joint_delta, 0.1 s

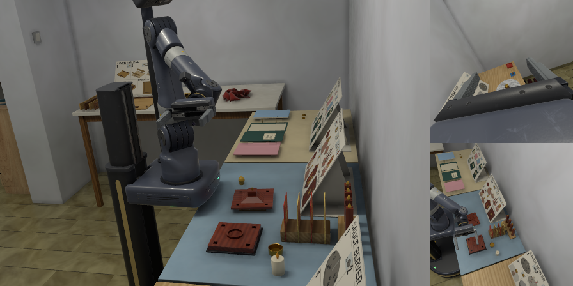R joints 42 3 112 -106 50 -58, 265 -410 459, -1 -100 -8, -100 1 -5, 108. Torso joints 528. Base. Camera 695 -1394 777, -31 89 -34, 95 30 -10

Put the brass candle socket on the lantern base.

R499496508524453471460 B500500500
